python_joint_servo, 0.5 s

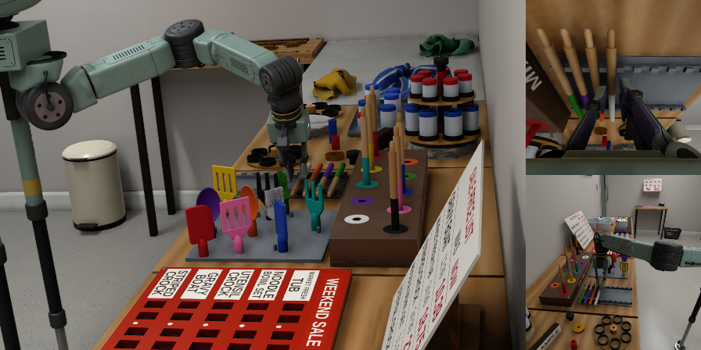R joints -33 104 98 89 88 97 43, 789 -31 52, 4 32 -95, -99 13 0, 20. Torso joints 596. Base. Camera 948 -1878 655, -12 94 -31, 99 10 -8
arm.servo_j([-0.571, 1.822, 1.704, 1.545, 1.541, 1.687, 0.757])
arm.gripper.move(0.020)
torso.move(0.596)
base.move(0.000, 0.000, 0.000)

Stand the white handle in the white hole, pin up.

arm.servo_j([-0.562, 1.799, 1.728, 1.537, 1.563, 1.666, 0.753])
arm.gripper.move(0.000)
